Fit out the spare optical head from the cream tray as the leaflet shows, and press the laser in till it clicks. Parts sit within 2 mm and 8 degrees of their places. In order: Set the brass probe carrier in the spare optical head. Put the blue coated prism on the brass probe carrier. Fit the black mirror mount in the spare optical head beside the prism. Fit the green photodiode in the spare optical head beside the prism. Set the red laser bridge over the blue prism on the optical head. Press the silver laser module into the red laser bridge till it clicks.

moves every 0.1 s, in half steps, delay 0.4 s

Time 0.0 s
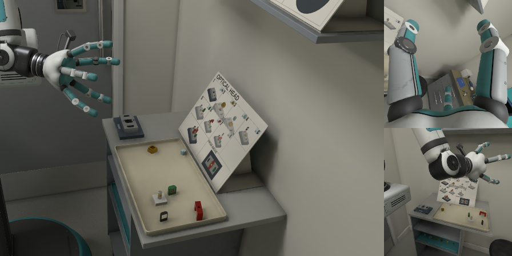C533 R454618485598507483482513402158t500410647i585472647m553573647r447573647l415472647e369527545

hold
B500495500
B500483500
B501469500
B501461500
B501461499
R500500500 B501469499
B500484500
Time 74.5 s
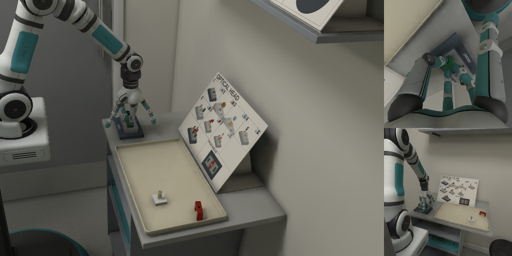C533 R459720605502600498469502595011t500486646i595469643m508510646r492511646l412471645e392592563

R498502498
R498504498
R500506498t500514492m499489495r500491496
R498508498
R498508496
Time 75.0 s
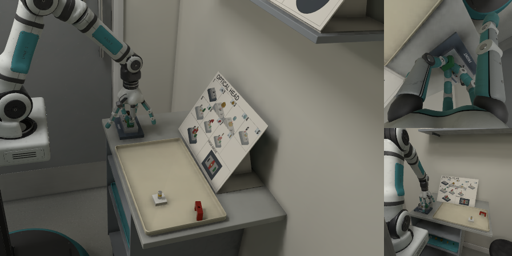C533 R458721605502600498470502595011t500486646i595469643m508510646r492511646l412471645e392592563

R498504496
R498502496
hold
hold
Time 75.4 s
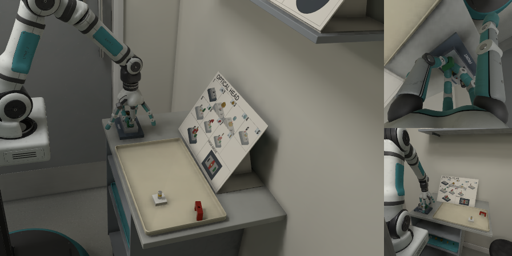C533 R459722605502600498470502595011t500486646i595469643m508510646r492510646l412471645e393592564

hold
R500500498t500507496i502499499m500494497r500496498
Rt500499500i501500500m500499500r501500500
Rm500501500r500501500
R498500496m501501500r499501500
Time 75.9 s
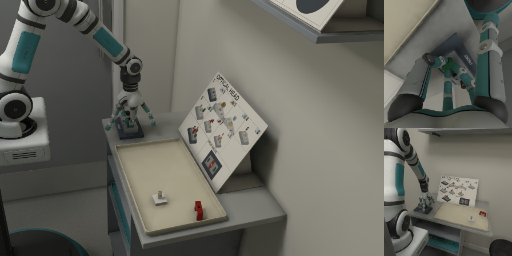C533 R458723605502600498470502595011t500486646i595469643m508510646r492510646l412471645e393592564

Rt500500499
Rt500499500i502499499m502501500r498501500l498500499
Rt500495500i505498497m505505500r496504500l494498497
Rt500494500i510497493m505506500r495505500l485495492
Rt500496500i513496490m503505500r497504500l484495490
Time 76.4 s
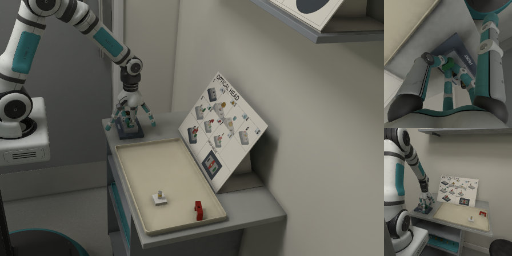C533 R458723605502600498470502595015t500484646i594470644m508512646r492512646l412471645e394592564

R500496498t500499500m501502500l486496491
R500486498t500497501i507497494m502503501r498503501l491497493
R500472496502502500500t500497500i505498496l492497493
R510462480504506496500
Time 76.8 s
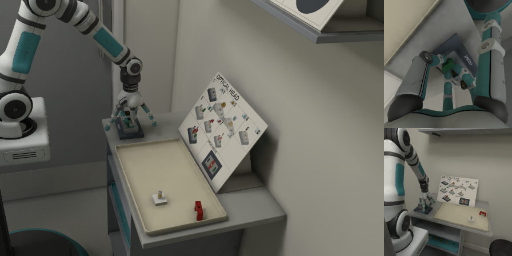C533 R458723604502600498470502595025t500479646i599468641m512516646r488516646l402468641e394592564

R521460460506512488500i509497492m501501500r499502500l497499497
R533468439512522480500i507498494l497499497
R542480427515532474500i504499496
R546488419517536472500i502499498
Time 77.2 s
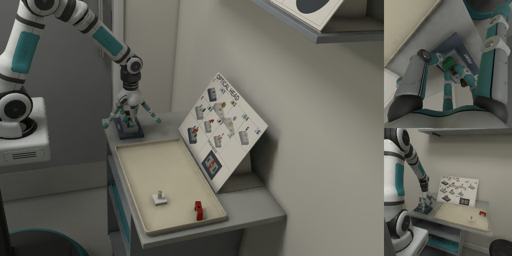C533 R459719604502600499471502596031t500476647i605466636m514519647r486519647l390464632e391591561

R546490419515536470500i501500499l497499497
R546492417513536472500
R548494417511536476500
R550496417510538482500
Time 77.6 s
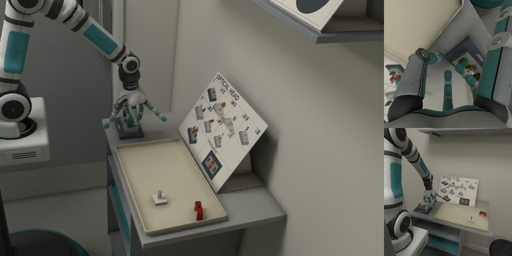C533 R467714591518598506489496599033t500476646i612464630m514520647r485520646l390464631e383588553

R550498417510538486500
R552498415510538490500
R554498415510538494500
R554500415508538498500
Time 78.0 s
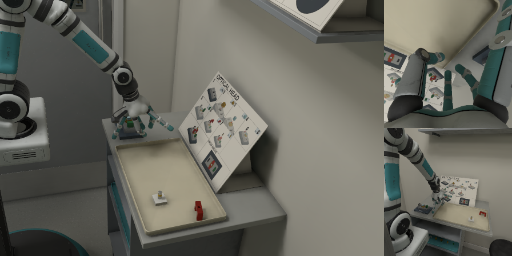C533 R478712573539592508515485598033t500476646i613464629m514520647r485520646l389464631e380587549

R552500415508538498500
R552502415510538498500
R552502415510538498500
R552502417510538502500
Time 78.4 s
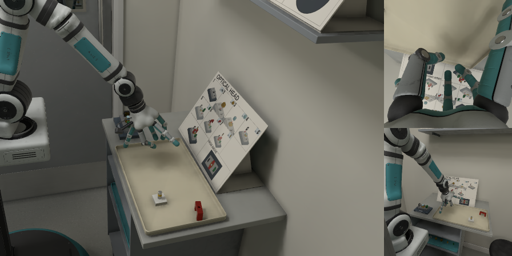C533 R492712552546589502544475587033t500476646i613464629m514520647r485520646l389464631e387589547

R552502417510538508500
R552504417510536514500
R552506417512536518500
R552506419512536522500
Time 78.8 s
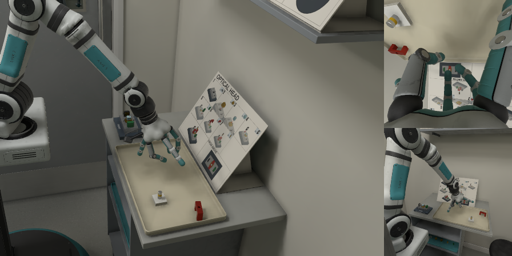C533 R502712536546589496564470571033t500476646i613464629m514520647r485520646l389464631e397592543

R552508421513536526500
R548510425513534530500
R546512429511530532500
R545516435509528530500
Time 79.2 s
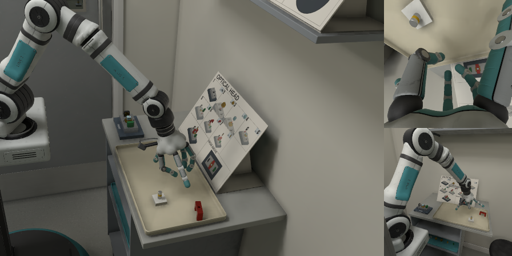C533 R514714518534594494584473547033t500476646i613464629m514520647r485520646l389464631e411599537

R539522443509524526500
R525524459506516516500
R512522480
R502512494
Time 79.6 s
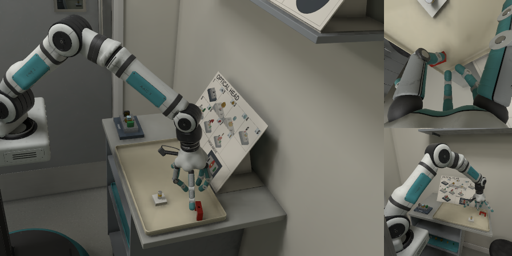C533 R525718500507600498598493520033t500476646i613464629m514520647r485520646l389464631e430616528

hold
hold
hold
hold
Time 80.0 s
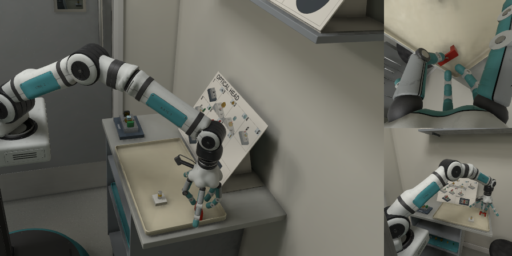C533 R528723494499600501599500513033t500476646i613464629m514520647r485520646l389464631e437626523

hold
R498496502
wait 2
R496504502500502500500
R494510502
R494516502
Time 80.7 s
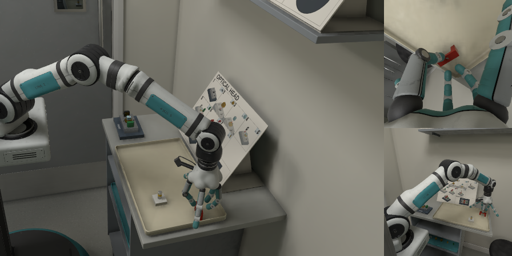C533 R528723494500600500599500513033t500476646i613464629m514520647r485520646l389464631e437626523

R496520502498500500500
R498518502
R498512502
R498506500
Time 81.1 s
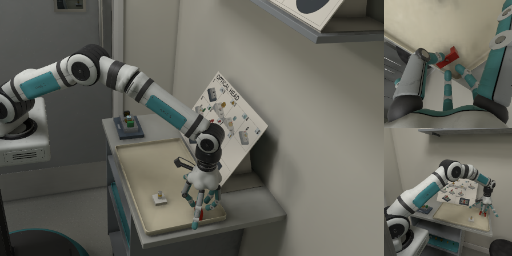C533 R528725494500600500599500513033t500476646i613464629m514520647r485520646l389464631e437626523

hold
hold
hold
Rt500503500m498497500r502498500l498500498
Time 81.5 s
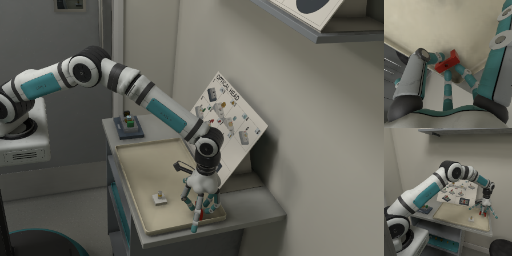C533 R528729495500600500599500513033t500476646i613464629m514520647r485520646l389464631e438627523

Rt500504500m497496500r503496500
Rm497496500
Rt500504500m497496500r503496500
Rt500504500m497496500r503496500
Rt500504500m497496500r503496500
Rt500504500m496495500r503496500
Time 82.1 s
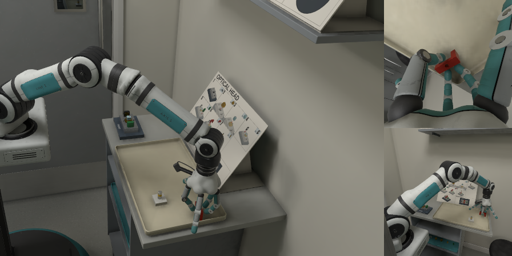C533 R528729494500600500599500513026t500479646i613464629m512517647r488517647l390464632e438627523

Rt500499500m499499499r503495500
Rt500503498m498497498r501497498
Rt500509495i496501503m496493495r504494496l500499500
Rt500516491i494502505m494490493r506491493l503501502
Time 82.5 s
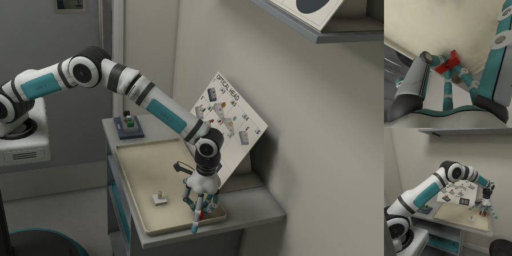C533 R528729494500600500599500513018t500482647i613464629m510513648r490514647l390465632e438627523

Rt500516491i494502505m494489493r506490493l506502505
Ri494502505l507502505
Ri494502505l506502505
Ri494502505r504490494l506502504
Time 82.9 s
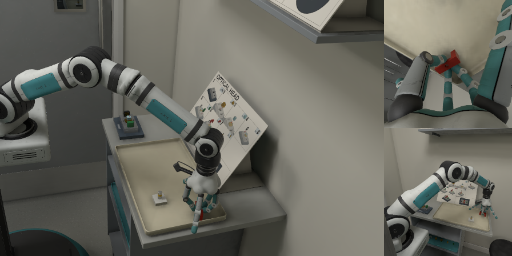C533 R528729495500600500599500513014t500483646i609465633m508512646r492512646l392465633e438627523

Ri494502504l506502504
Ri494502504m496489494
R498490502i493502504l505502503
R496476502i493502504l505502503
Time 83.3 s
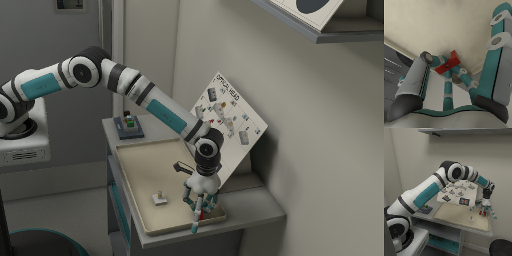C533 R528729494500600500599500513014t500483646i603467637m507512646r493512646l398467638e438627523

R490460510500502496500
R479444528498508490500i495502503r503489494l504501502
R469440547496514482500
R459448563495518474500
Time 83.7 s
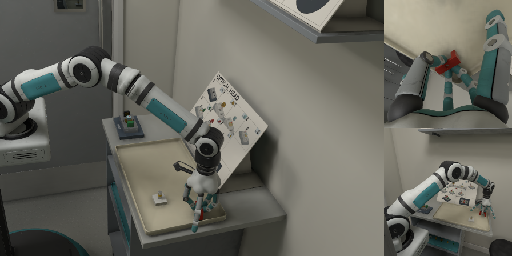C533 R528726495500600500599500512014t500483646i595469643m508512646r493512646l405469643e437626524

R452458571497520470500i498500500m497488494l503501501
R446466577501524466500
R444472583505526466500
R442476587509526470500
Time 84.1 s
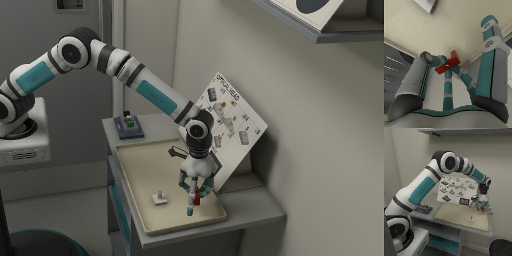C533 R521715506516599496599484501014t500483646i591471645m508512646r492512646l408470644e425610530

R442480587513526474500
R440484585518526480500
R440488585520526486500
R442488587522526494500i499500501m498488494r502489494l501500500
